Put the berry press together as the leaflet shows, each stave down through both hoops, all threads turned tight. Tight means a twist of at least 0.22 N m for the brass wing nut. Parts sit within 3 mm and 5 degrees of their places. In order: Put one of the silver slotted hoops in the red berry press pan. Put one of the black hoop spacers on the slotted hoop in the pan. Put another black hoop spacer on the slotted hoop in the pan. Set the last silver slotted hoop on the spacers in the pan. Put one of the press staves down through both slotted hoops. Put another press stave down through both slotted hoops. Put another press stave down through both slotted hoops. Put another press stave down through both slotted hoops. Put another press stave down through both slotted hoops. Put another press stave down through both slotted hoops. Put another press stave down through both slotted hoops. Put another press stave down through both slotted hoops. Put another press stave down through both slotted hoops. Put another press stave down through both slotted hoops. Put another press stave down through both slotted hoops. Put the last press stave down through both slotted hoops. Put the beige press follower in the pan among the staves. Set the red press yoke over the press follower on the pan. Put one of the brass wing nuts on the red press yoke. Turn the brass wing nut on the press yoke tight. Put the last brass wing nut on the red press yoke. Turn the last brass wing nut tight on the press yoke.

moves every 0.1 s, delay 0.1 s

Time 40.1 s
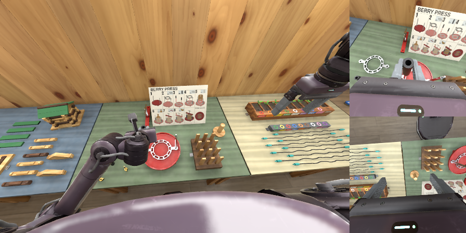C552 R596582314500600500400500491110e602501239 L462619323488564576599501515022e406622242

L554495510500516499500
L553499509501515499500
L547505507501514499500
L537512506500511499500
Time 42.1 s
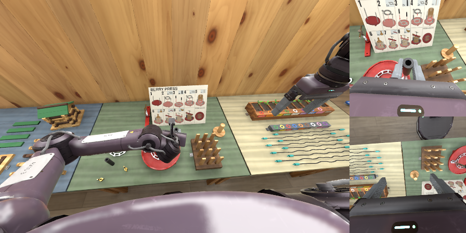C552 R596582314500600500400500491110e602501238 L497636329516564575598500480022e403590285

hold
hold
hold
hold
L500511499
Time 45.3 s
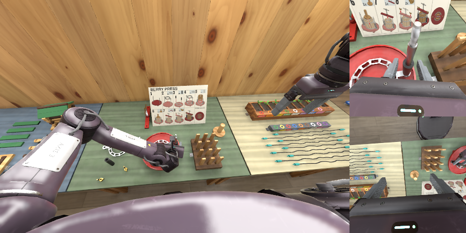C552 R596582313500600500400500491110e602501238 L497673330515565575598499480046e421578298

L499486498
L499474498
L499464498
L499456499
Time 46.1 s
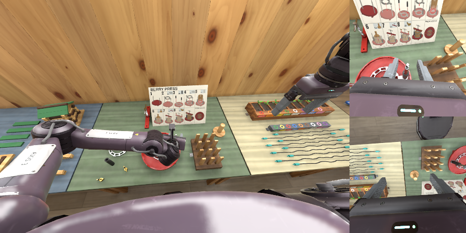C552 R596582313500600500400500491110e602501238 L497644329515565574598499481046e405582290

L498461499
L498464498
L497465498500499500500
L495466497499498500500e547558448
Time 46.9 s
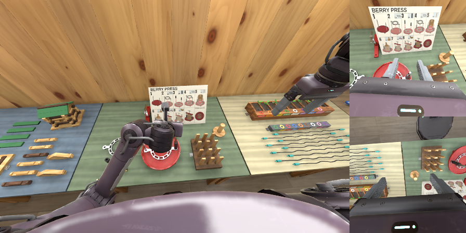C552 R596582314500600500400500491110e602502239 L490615328512567573599498485046e428625253

L458517490494489498500e492507469
L451521488494487498500e489505466
L448522486494486498500e489503465
L448522486494485498500e489500467
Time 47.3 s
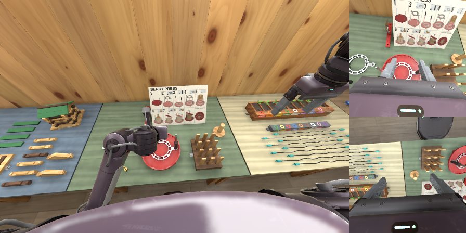C552 R596582314500600500400500491110e602501238 L472623324502573568600495503055e427628238

L448522487494484498500e488498469
L448522487494485499500e487497471
L447522487495485499500
L447522487496484500500
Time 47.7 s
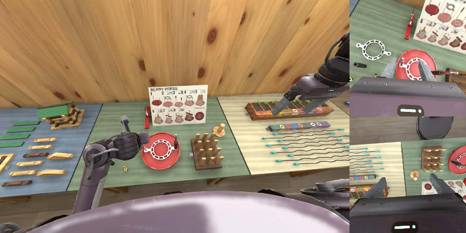C552 R596582314500600500400500491110e602501239 L449633319489580560596494526055e421628224

L446522487496484500500
L447522486496484500500
L448522486497484501500
L448522486497484501500
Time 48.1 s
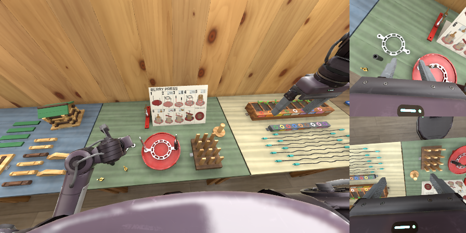C552 R596582314500600500400500491110e602501239 L426643314476583551587495549055e413624214

L447521487498484501500
L449521487499485502500
L454521488499486502500
L462523490499489501500
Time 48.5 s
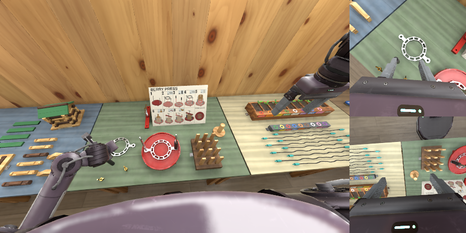C552 R596582314500600500400500491110e602502239 L403653309463583541574499568055e396614209

L475532493500492501500e457459507
L486537495500495501500e459459516
L493532497
L497522498
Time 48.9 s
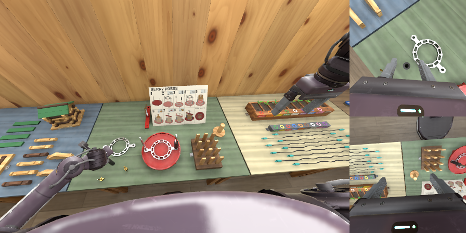C552 R596582314500600500400500491110e603502239 L394667307458583536566500575055e378598211

L500511498
L501503498
hold
hold
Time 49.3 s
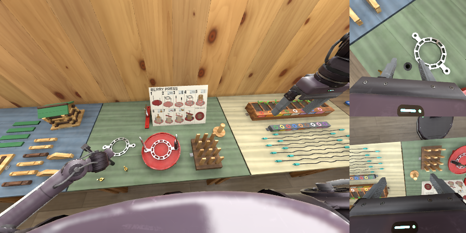C552 R596582314500600500400500491110e602501239 L393671307458583536566500575055e374593215

L502507500
L502516500
L501519499
L500519499
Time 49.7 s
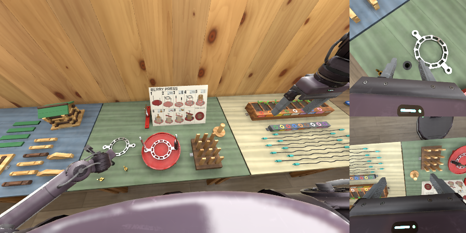C552 R596582314500600500400500491110e602501239 L394676307458583536566500575055e374593217

L500518499
L501515498
L501509498
hold
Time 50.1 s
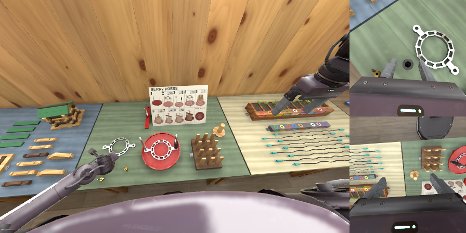C552 R596582314500600500400500491110e602501239 L394684307458583536566500575055e374594221

hold
L500499499500500501460
L500499499500500501460
L500499499501500500460
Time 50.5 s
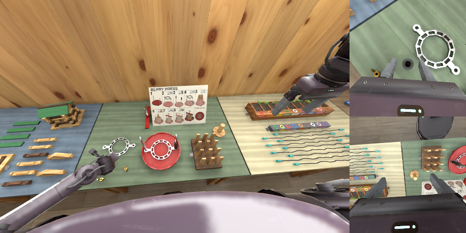C552 R596582314500600500400500491110e602501239 L394684307457583536566501575055e374594221

L500500499501500500460
L500500499500500500463
hold
L500498499
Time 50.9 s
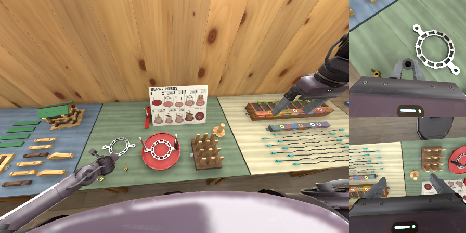C552 R596582314500600500400500491110e602501239 L394684307458583537566500575023e373594221

L500489499
L501477500
L505465501500501500500
L510457503
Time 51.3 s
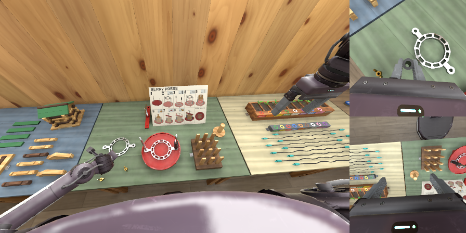C552 R596582314500600500400500491110e603501239 L395677307458583537566500575023e373593219

L517454505500502500500
L522455507500503500500
L528458509500504500500
L533462512500505501500
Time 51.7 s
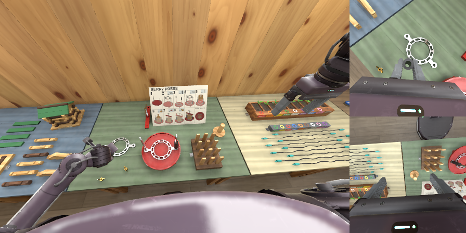C552 R596582314500600500400500491110e603501239 L403657310460583539569500572023e384605212

L537464514500505501500e557540515
L537465514500505500500
L537465514500505500500
L537465513500505500500
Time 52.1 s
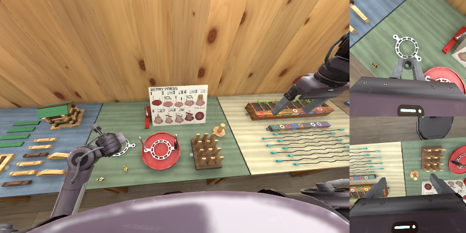C552 R596582314500600500400500491110e602501239 L418642316463583541574500567023e410623215

L537466512500506500500
L536467512501506500500
L533470512501505500500
L530474511500504499500e512499532
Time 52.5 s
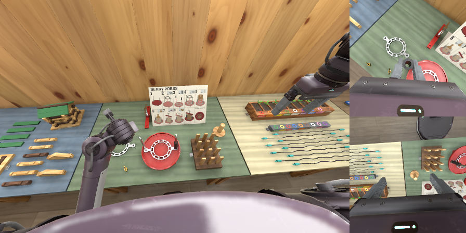C552 R596582314500600500400500491110e602501239 L435627321466583545580501560023e425629229

L526484509500504499500e496497526
L520495506500503500500e491496517
L512507503500502500500e491497507
L505515501e490498499
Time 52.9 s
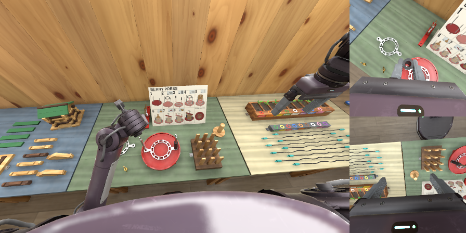C552 R596582314500600500400500491110e602502238 L446622325468583546583501556023e426628239

L501513499
hold
hold
hold
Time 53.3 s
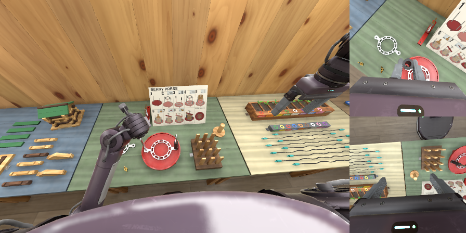C552 R596582314500600500400500491110e602502239 L447626325469583546583501556023e423628239

hold
hold
L498499499
hold
L498500499
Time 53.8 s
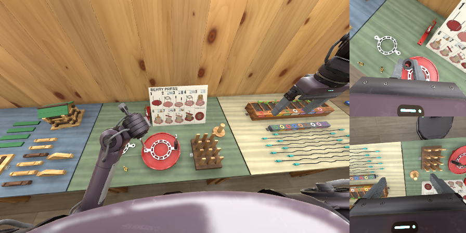C552 R596582314500600500400500491110e602502239 L446626325469583546583501556023e423628239

hold
hold
L499504498502500501500
L500510497503500501500
L499512497
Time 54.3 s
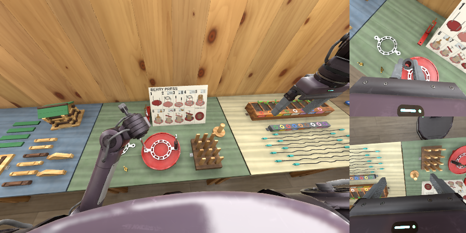C552 R596582314500600500400500491110e602502238 L446627325468582547583500556023e421627238

L498512497
L499513499
L500513499
L499512499
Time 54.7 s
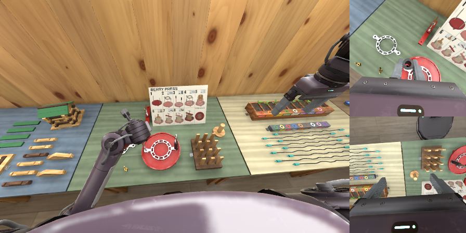C552 R596582314500600500400500491110e602502239 L446633325468582548583500556023e416626237

L499511499
hold
L499504498
hold
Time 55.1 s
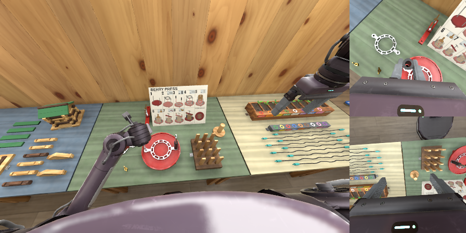C552 R596582314500600500400500491110e602502239 L446636325467581549583500556023e412625237

hold
L499501499
L499497499
L500495498499500499500
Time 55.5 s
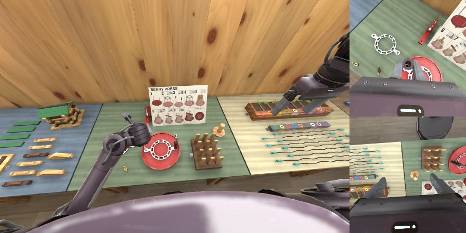C552 R596583314500600500400500491110e602502239 L446636325468581549583500556023e412625237

L501495497499500499500
L500499498
L500502498
L499504499
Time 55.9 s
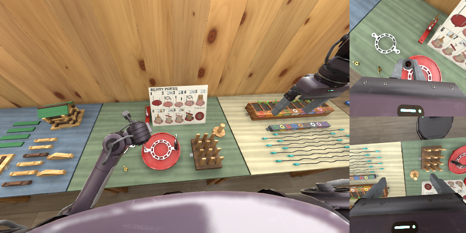C552 R596582314500600500400500491110e602501239 L447635325468582547583500556023e415626236

L499505499
L499504499
hold
hold
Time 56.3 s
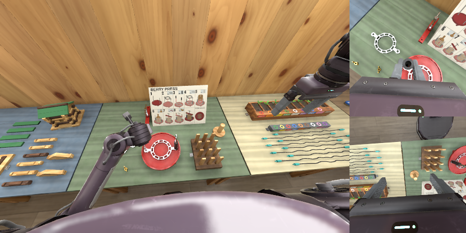C552 R596582314500600500400500491110e602501239 L447637325468582547583500556023e414625236

hold
L499511499
L499523499500500499500
L499532499
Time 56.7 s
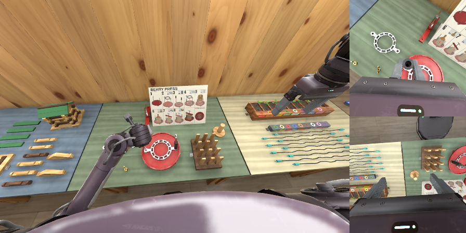C552 R596582314500600500400500491110e602502239 L447641325468582547583500556023e412625236

L499536499
L499538499
L500538499
L500536498
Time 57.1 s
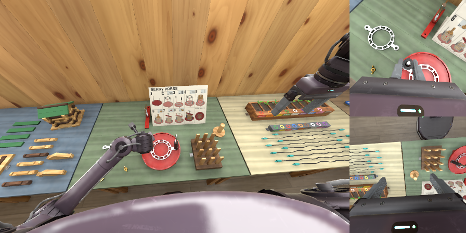C552 R596582314500600500400500491110e602502239 L447657325468582547583500556023e401619240

L499533498
L499525498
L499518499
L500513499
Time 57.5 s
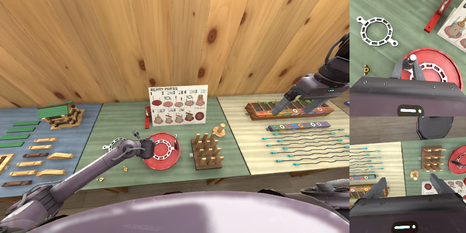C552 R596582314500600500400500491110e602502238 L447670325469582547583499556023e393612249

L500510498
L499505499
hold
hold
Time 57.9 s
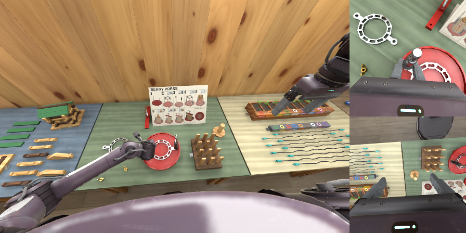C552 R596582314500600500400500491110e602502238 L447674325469583547583499556023e392610252

L500499498
hold
hold
hold
L500499499
hold
hold
L500500499500500500523
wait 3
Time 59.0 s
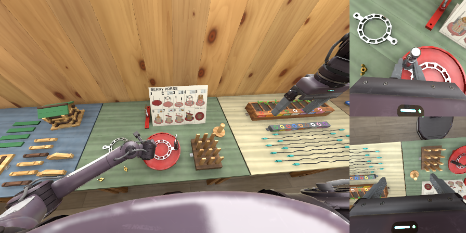C552 R596582314500600500400500491110e602502238 L447674325469582547583500556023e392610252

hold
L499499498
hold
hold
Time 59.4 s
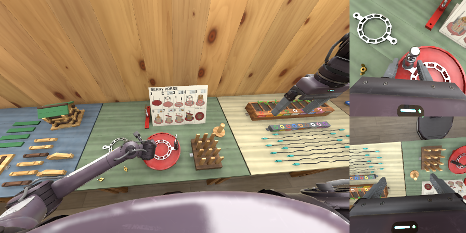C552 R596582314500600500400500491110e602502238 L447674325469583547583499556046e392610252

L499498499
L499489499
L500477499
L500466499
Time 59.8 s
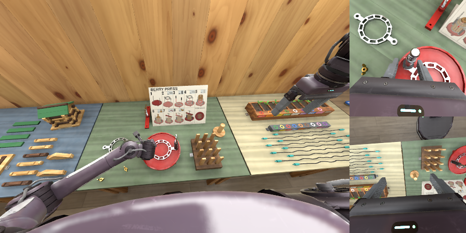C552 R596582314500600500400500491110e602502238 L447672325469583547583499556046e392611251

L499458499
L499451500
L498446500500499500500
L496444500500499499500
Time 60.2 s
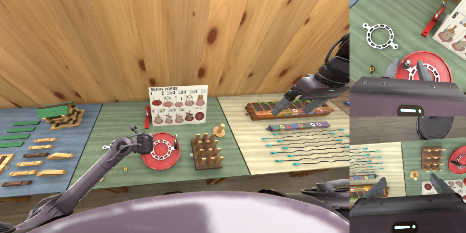C552 R596582314500600500400500491110e602502238 L447654325469583547583499556046e403620240

L495446501500498499500
L493454502500497498500
L491466503499496497496
L487489505499494495500
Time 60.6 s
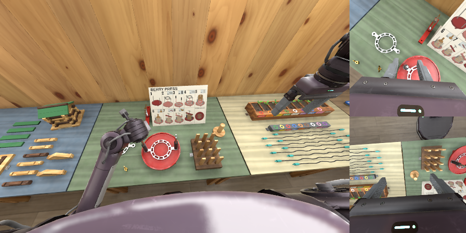C552 R596582314500600500400500491110e602502239 L445632326470584546582498558046e422628236

L482511508499491492500
L474527510497487489500
L469536512496484488500
L467540514496483488500
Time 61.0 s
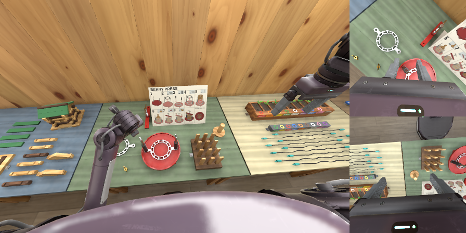C552 R596582314500600500400500491110e602502239 L436636330475590537570490571042e429629235

L466541515496482487500
L467540514495482488500
L467540514494481489500
L467540514494481490500
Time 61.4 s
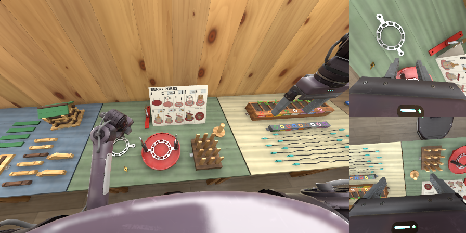C552 R596582314500600500400500491110e602502238 L421654337484596524546486588042e431628241

L466540515494481490500
L465539515494481491500
L466539514493481492500
L468537513493481493500
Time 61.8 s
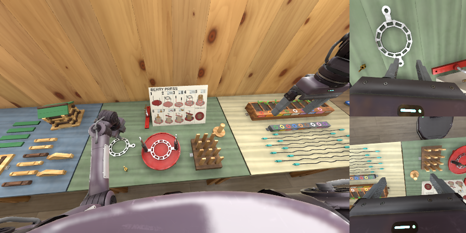C552 R596582314500600500400500491110e602502238 L409670343493599512520490597042e430626249

L472535512493483494500
L480529508495489497500
L490522503498495499500
L496512500
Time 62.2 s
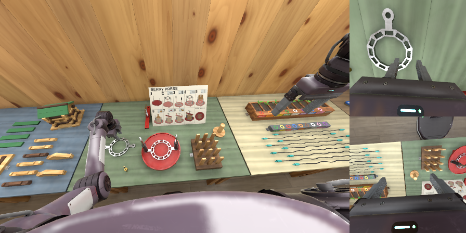C552 R596582313500600500400500491110e603502238 L398687348501600499496501600042e422619262

hold
hold
L500499499
hold
